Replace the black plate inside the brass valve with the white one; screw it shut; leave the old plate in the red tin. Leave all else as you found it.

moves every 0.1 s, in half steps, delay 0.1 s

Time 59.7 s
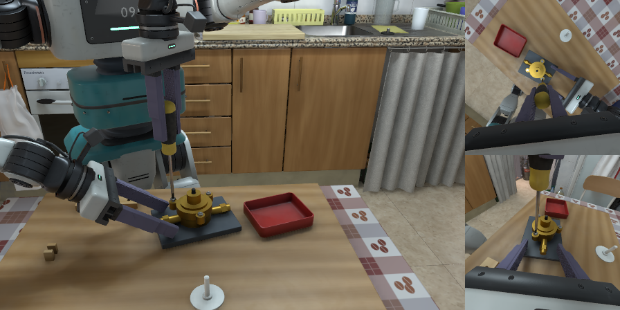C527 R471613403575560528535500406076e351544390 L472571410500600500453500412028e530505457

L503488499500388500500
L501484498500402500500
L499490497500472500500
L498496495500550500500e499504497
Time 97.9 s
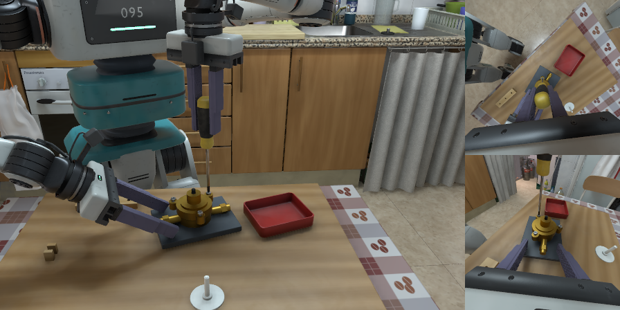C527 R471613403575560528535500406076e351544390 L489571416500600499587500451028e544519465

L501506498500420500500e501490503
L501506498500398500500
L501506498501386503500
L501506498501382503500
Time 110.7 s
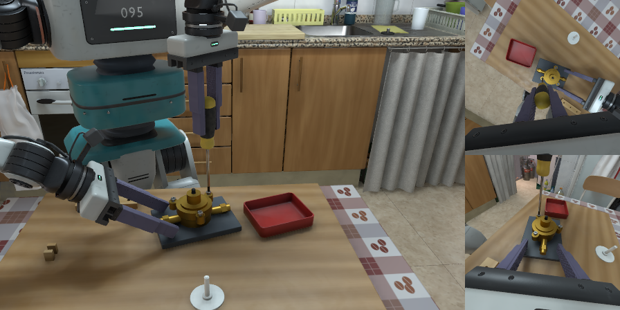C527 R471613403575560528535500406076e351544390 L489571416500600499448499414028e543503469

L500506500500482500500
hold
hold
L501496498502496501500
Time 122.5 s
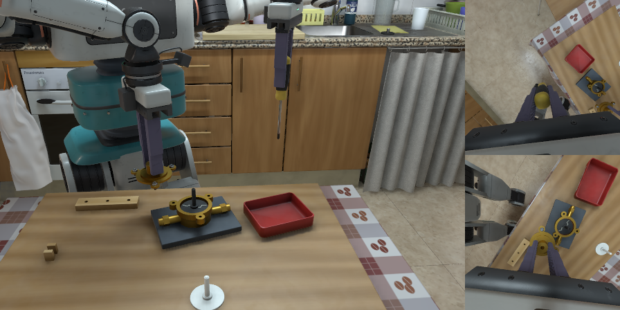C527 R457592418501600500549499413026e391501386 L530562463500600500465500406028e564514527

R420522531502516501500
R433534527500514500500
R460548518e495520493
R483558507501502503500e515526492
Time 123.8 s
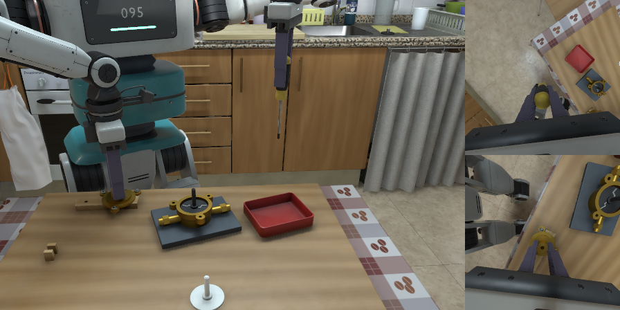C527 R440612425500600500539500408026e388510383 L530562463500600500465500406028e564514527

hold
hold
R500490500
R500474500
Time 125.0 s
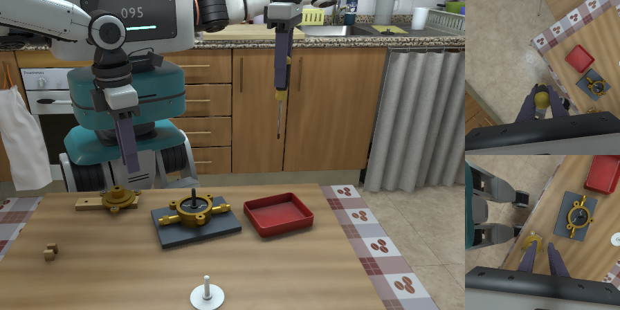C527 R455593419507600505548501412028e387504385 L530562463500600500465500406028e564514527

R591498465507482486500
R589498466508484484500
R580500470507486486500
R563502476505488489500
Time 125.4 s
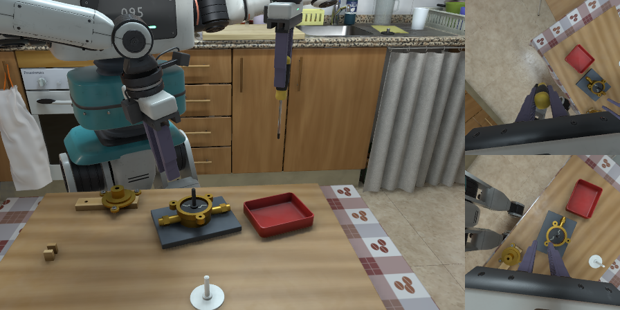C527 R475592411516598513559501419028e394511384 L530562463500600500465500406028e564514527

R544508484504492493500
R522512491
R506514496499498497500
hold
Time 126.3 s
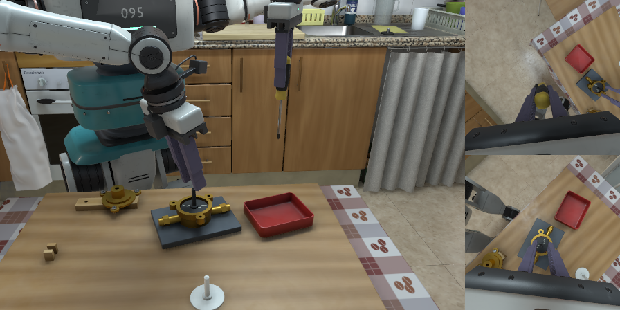C527 R483595408520597516564500423028e398514383 L530562463500600500465500406028e564514527

R500522500
R500528500e503508499
R500528500e504506500
R500524500
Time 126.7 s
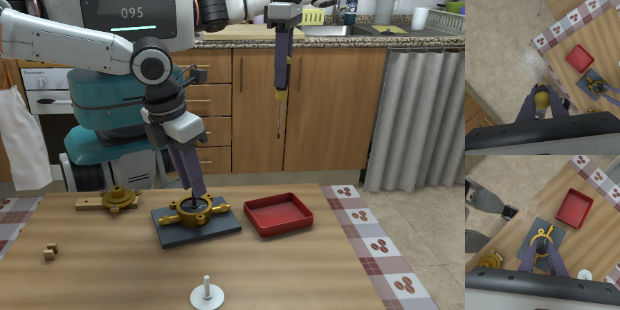C527 R483600408520597516564500423028e398516383 L530562463500600500465500406028e564514527

R500518500
hold
R501504498
R501500498500500500479
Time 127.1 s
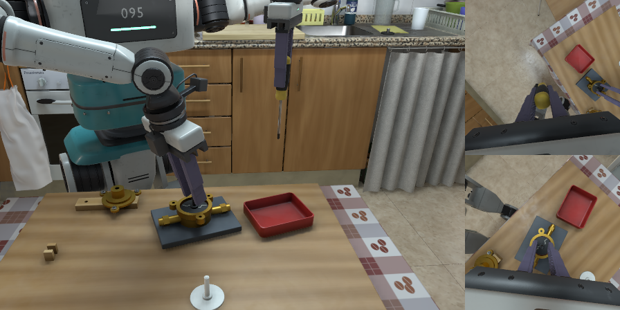C527 R484603408520597516564500423028e399518383 L530562463500600500465500406028e564514527

R500500500
hold
hold
hold
hold
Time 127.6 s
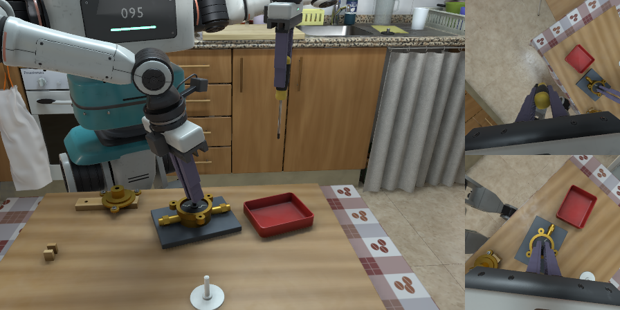C527 R484603408520597516564500423007e399518383 L530562463500600500465500406028e564514527

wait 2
R500484500
R502470501500502500500
R517462502500504500500
R538464504500508500500
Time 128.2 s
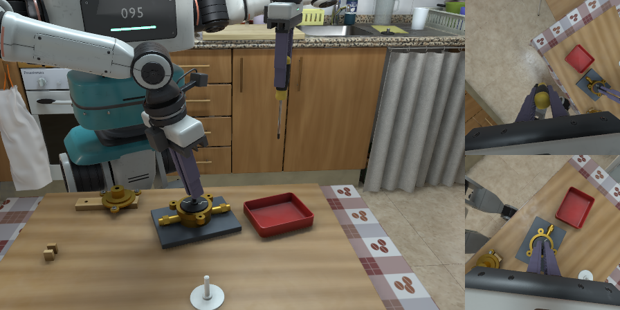C527 R484600408520597516563500423007e399516383 L530562463500600500465500406028e564514527

R567480504500516500500
R592498508500522500500
R603506509500524500500
R604508507501524498500
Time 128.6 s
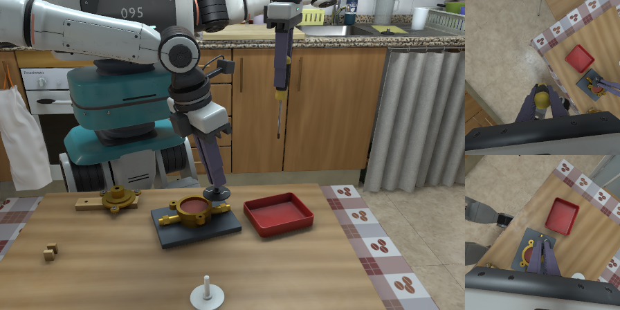C527 R500595409521597514552501415007e416516389 L530562463500600500465500406028e564514527

R602506506499524497500
R596508505498522499500
R574516504498518499500
R548528502499512497500
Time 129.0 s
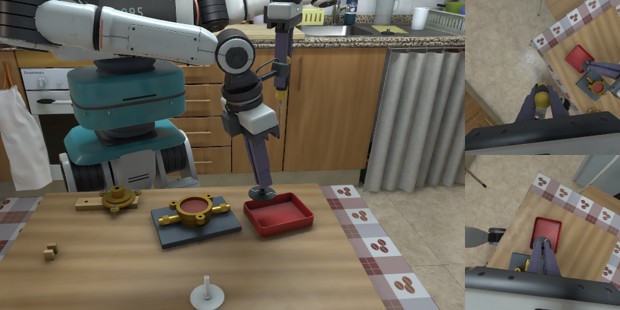C527 R520597411523597511539501408007e430519398 L530562463500600500465500406028e564514527

R523530498
R507526499
R503514499
R500506500
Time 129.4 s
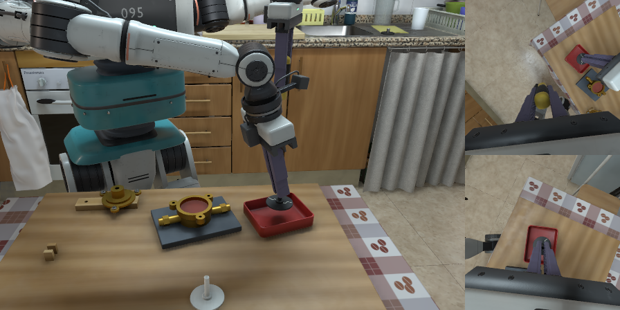C527 R526603411524597509534500406007e436523402 L530562463500600500465500406028e564514527

hold
R500500500
R500500500500502500500
hold
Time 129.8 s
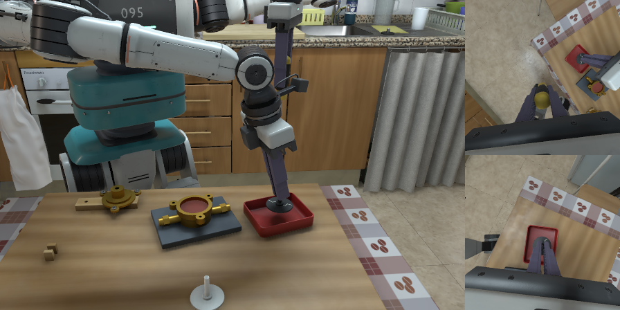C527 R526603411524597509534500406007e436524402 L530562463500600500465500406028e564514527

hold
hold
R500512500
R500524500
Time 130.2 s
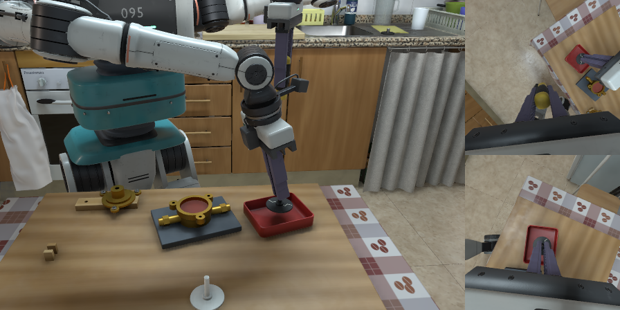C527 R526604411525597509533500406007e436524402 L530562463500600500465500406028e564514527

R500530500
R500528500
R500522500
R500514500
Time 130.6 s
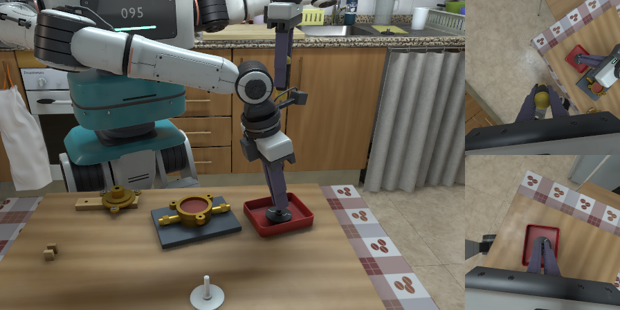C527 R526610411524597509533500406007e437528402 L530562463500600500465500406028e564514527

R500508500
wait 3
R500498500500500500521
hold
hold
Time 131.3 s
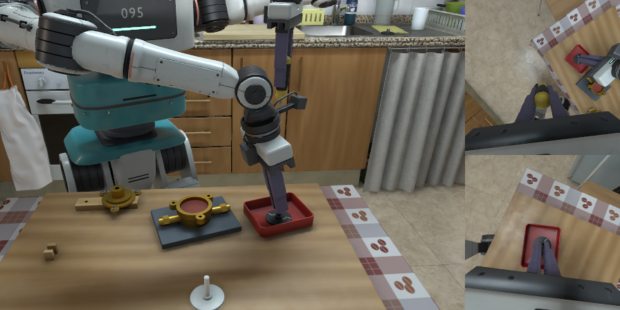C527 R526611411525597509533500406007e437528403 L530562463500600500465500406028e564514527

R500500500
hold
hold
R500490500
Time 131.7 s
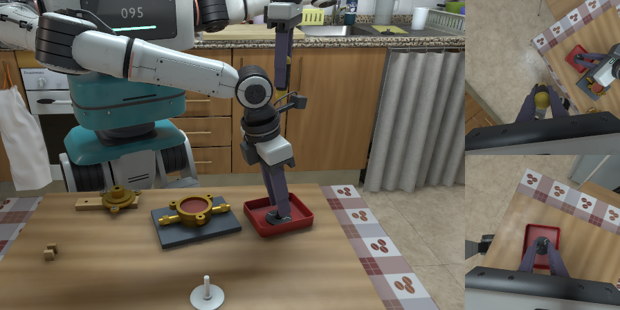C527 R526611411525597509533500406028e437528403 L530562463500600500465500406028e564514527

R500472500
R497452496
R493438487500498500500e488458492
R478446467500496500500
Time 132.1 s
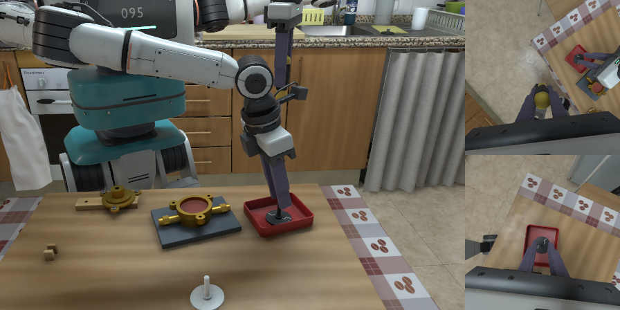C527 R526605411525597509533500406028e436525402 L530562463500600500465500406028e564514527

R461470443500494500500
R450492426500492500500
R445498417500492500500
R443502418502492501500
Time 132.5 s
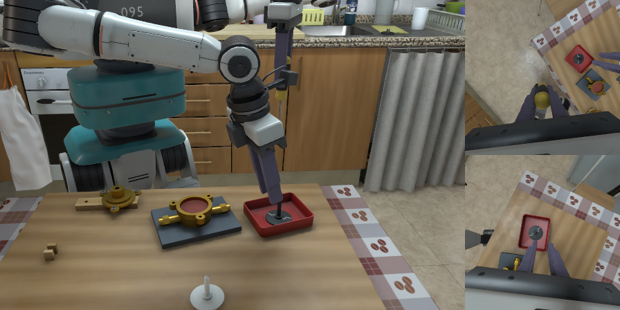C527 R517598397525596509538499407028e425520394 L530562463500600500465500406028e564514527

R444502416501492503500
R444502416499492502500
R444502416500492500500
R445502417500492500500
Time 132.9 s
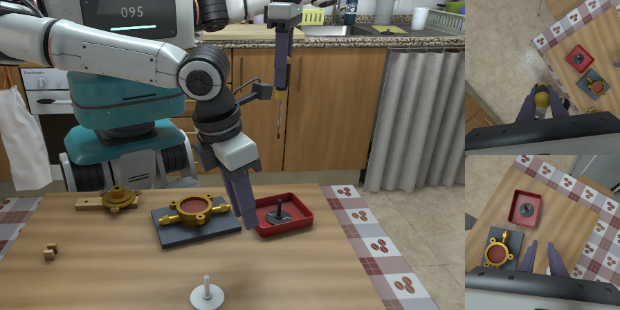C527 R506598380523597511543500410028e418522389 L530562463500600500465500406028e564514527

R446504420500492500500
R455510433500494500500
R468518453499496502500
R482524473
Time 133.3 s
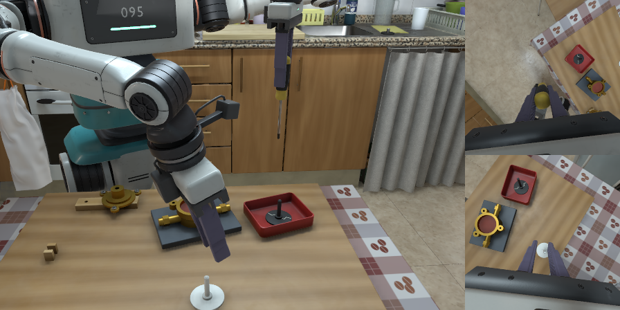C527 R494600362523596513548500412028e411526386 L530562463500600500465500406028e564514527

R495526488
R499520497498500499500
hold
hold
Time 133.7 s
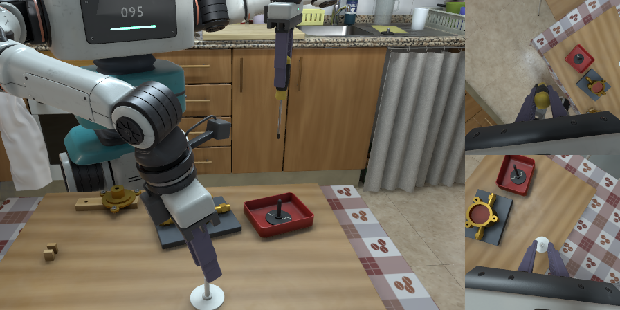C527 R492604360523597513549500413028e411528386 L530562463500600500465500406028e564514527

R501500498
hold
hold
hold
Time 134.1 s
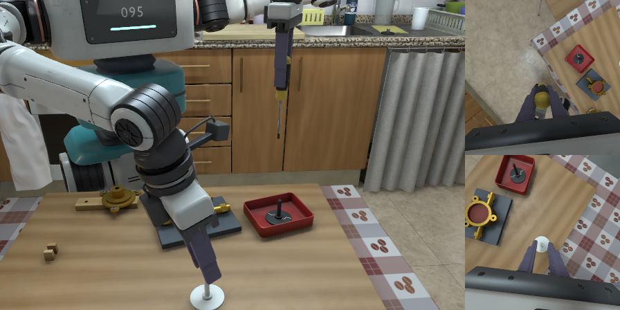C527 R492604359523597513549500413028e411528386 L530562463500600500465500406028e564514527

R500510500
R500522500
R500528500
R501528498
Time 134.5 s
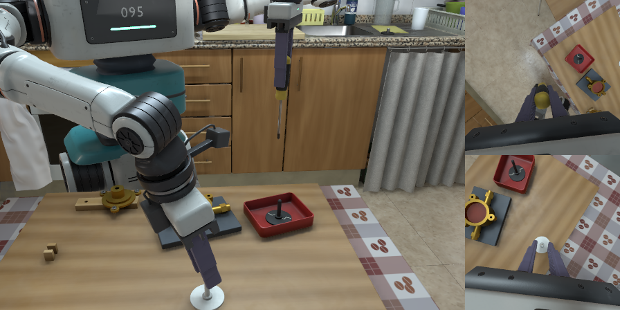C527 R492608359523597513549500413028e412530387 L530562463500600500465500406028e564514527

R500524500
R500518500
R500510500
hold
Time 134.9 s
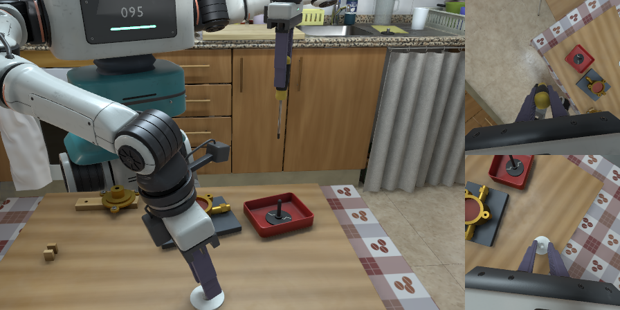C527 R492612359523597513549500413028e413533387 L530562463500600500465500406028e564514527

hold
R500500500500500500479
hold
hold
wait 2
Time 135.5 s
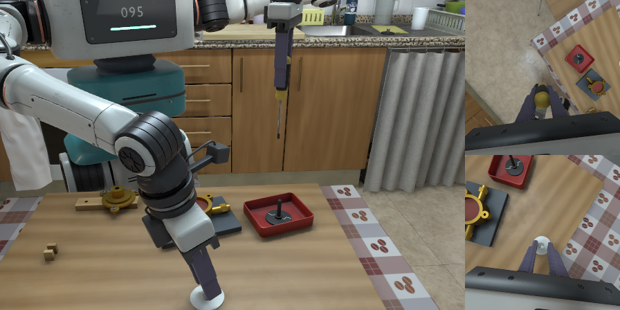C527 R492612359523597513549500413007e413533387 L530562463500600500465500406028e564514527

hold
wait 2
R500480500
R499458502
R498438508500498500500
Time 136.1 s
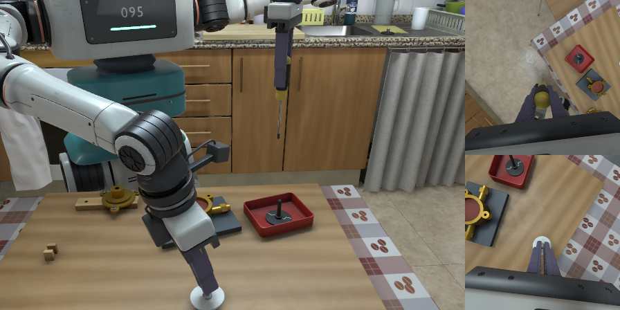C527 R492611359523597513549500413007e412532387 L530562463500600500465500406028e564514527

R496432521
R492444543500496500500
R488466568500492500500e461466489
R484486586502490501500e462468492
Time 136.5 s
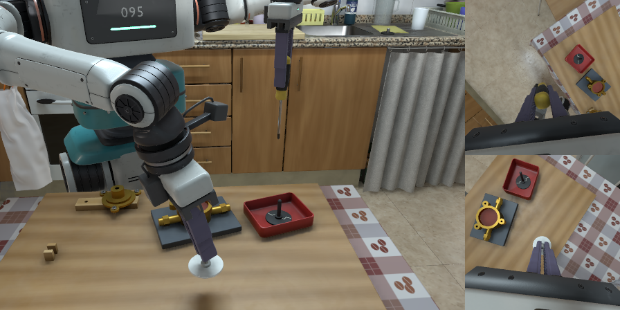C527 R491597366523597513551499414007e405522384 L530562463500600500465500406028e564514527

R482496598502490501500e465474494
R480498602502490501500e471484495
R480500602502490501500e481486497
R482500598502490501500
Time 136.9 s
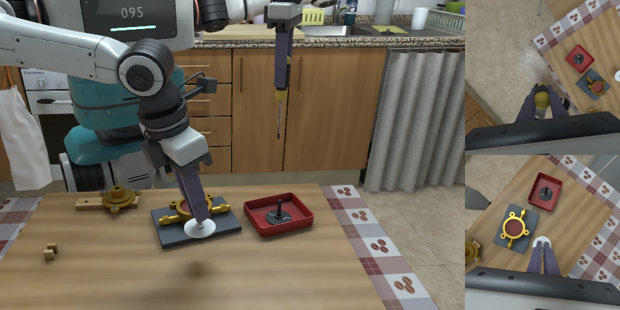C527 R487596388521597514557500418007e398517383 L530562463500600500465500406028e564514527

R484500590502490501500
R488504570500492500500
R491510549503494499500
R496516527502496501500
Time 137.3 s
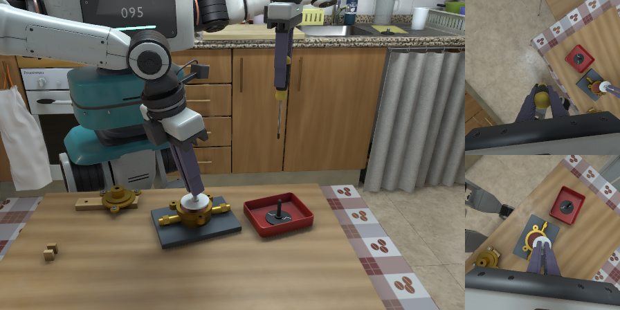C527 R484596406520597515563499422007e398516383 L530562463500600500465500406028e564514527

R499520511
R500514504
hold
hold
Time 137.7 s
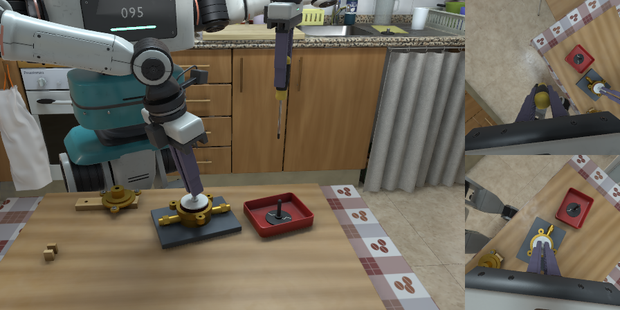C527 R483600408520597516563500423007e398517383 L530562463500600500465500406028e564514527

hold
hold
R498508499
R498514499
R498516499
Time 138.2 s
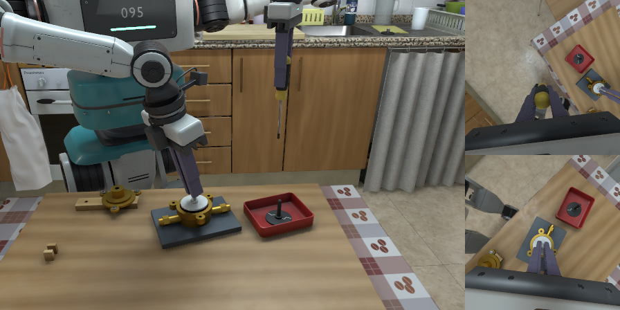C527 R483601408520597516563500423007e398518383 L530562463500600500465500406028e564514527

R500514500
hold
hold
hold
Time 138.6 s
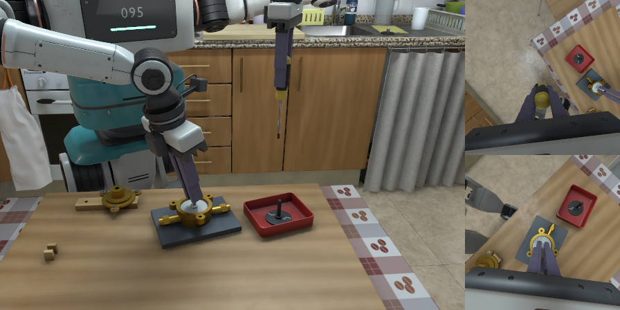C527 R483603408520597516563500423007e399519383 L530562463500600500465500406028e564514527

R500500500501500498539
hold
R500500500500500500500
hold
hold
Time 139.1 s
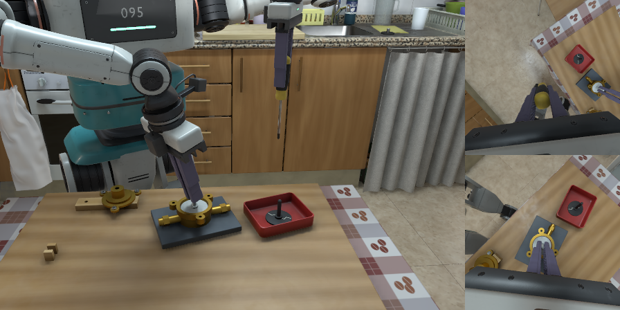C527 R483603408520597517563500423007e398519383 L530562463500600500465500406028e564514527

hold
hold
hold
R500490500
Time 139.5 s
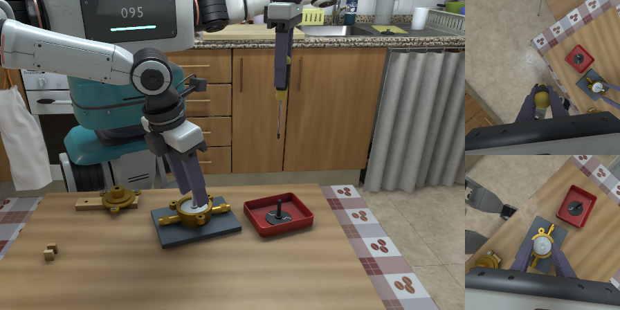C527 R483603408520597516563500423046e398519383 L530562463500600500465500406028e564514527

R500474500
R492458503499500502500
R479452507498500504500
R456464516495500506500
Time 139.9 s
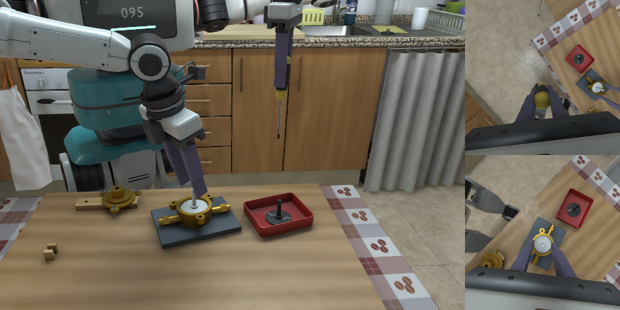C527 R482596409519597516564500423046e397516383 L530562463500600500465500406028e564514527

R428488529493500510500e468468502
R413504535492500512500e465472503
R409510535489500513500e465474503
R406510536489500513500e469478505
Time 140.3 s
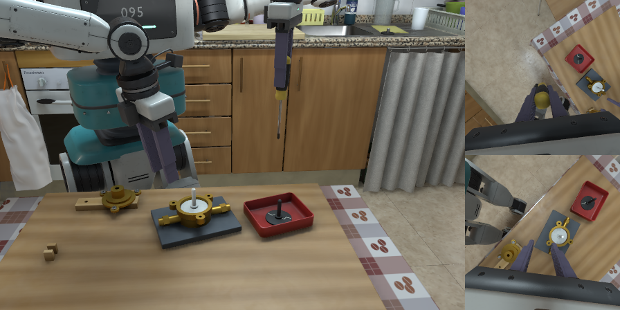C527 R463594416511599509563499423046e388508384 L530562463500600500465500406028e564514527

R406510536491500513500e470478505
R414512533491500513500e480486504
R428518527492500512500e490494502
R447526521496500509500
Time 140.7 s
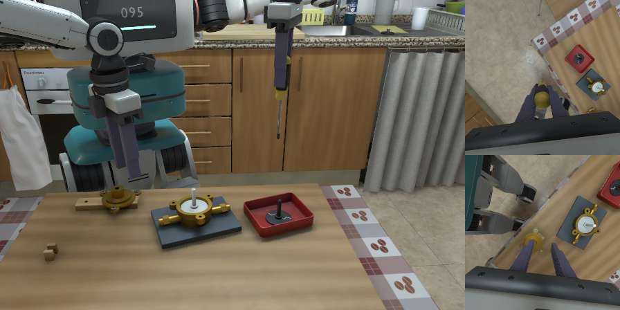C527 R445597423503600501563499423046e383505384 L530562463500600500465500406028e564514527

R469536513
R486538506498500504500
R495532502
R500520500
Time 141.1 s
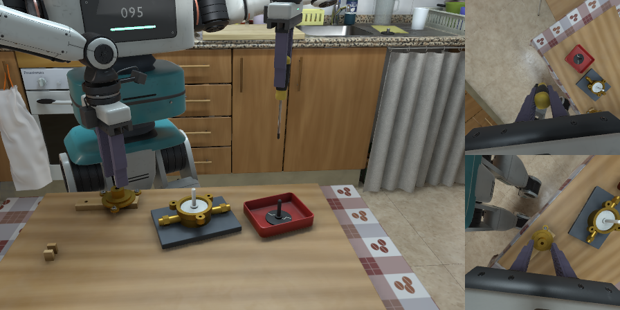C527 R440605425500600499563500423046e385508383 L530562463500600500465500406028e564514527

R500508500
R500502500
hold
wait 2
R500502500500510500500
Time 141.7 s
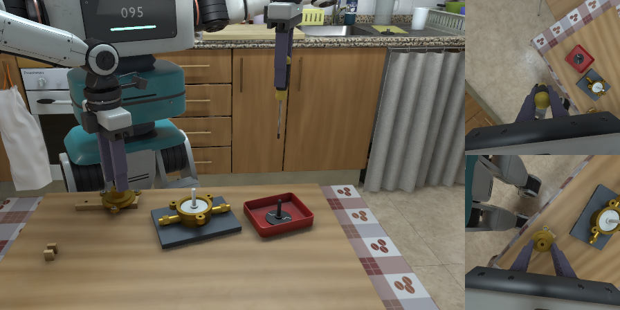C527 R440606425500600500563500423046e385509383 L530562463500600500465500406028e564514527

R500504500500520500500
R498510499500520500500
R498518499500514500500
R499522502
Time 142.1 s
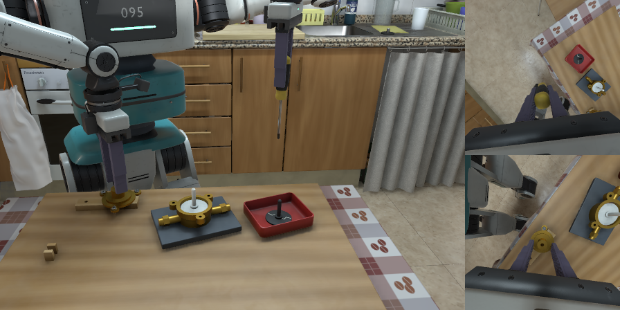C527 R440608425500600500553500415046e385511383 L530562463500600500465500406028e564514527

R499522502
R500514500
hold
hold
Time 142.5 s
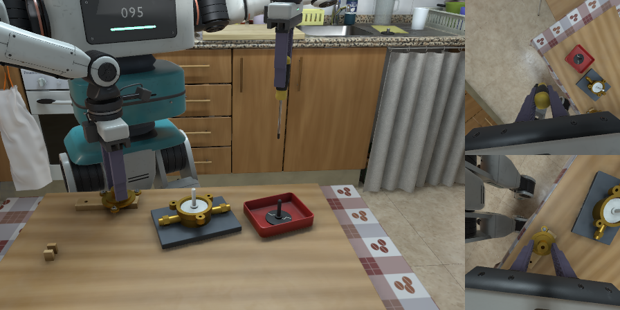C527 R440611425500600500552500415046e386513382 L530562463500600500465500406028e564514527

R500500500500500500476
hold
hold
hold
hold
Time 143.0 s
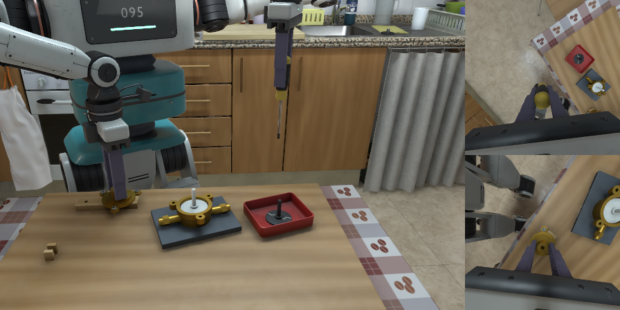C527 R440611425500600500552500415026e386513382 L530562463500600500465500406028e564514527

hold
R500500500500500500495
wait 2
R500492500e499488502
R500480500
R500464500
